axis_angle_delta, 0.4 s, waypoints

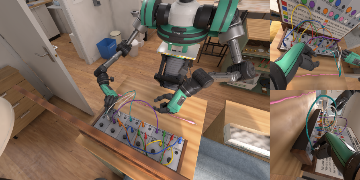R 632 -201 78, 75 7 -65, -1 100 10, 0, tips 13 35 125, 17 54 126, 6 44 65, -10 41 58, -22 41 52. L 549 40 161, -3 -83 -56, -92 -19 34, 8, tips 15 -30 124, 16 -63 125, 6 -44 74, -10 -40 66, -21 -39 60. Base. Camera 877 145 635, -57 -37 -73, -46 88 -8

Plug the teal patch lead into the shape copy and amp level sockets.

right position: -1.4 -0.2 2.5; rotation: 0.53 0.63 -0.58 14.4; thumb: 0.2 0.9 -0.2; index: 0.1 -0.8 -0.3; middle: 0.0 0.1 0.0; ring: 0.0 0.0 -0.1; little: 0.0 0.0 0.0
left position: -0.1 0.0 0.0; gripper: 0.8; thumb: 0.0 0.0 0.1; index: 0.0 0.0 0.0; middle: 0.0 0.1 0.0; ring: 0.0 0.0 -0.1; little: 0.0 0.0 0.0
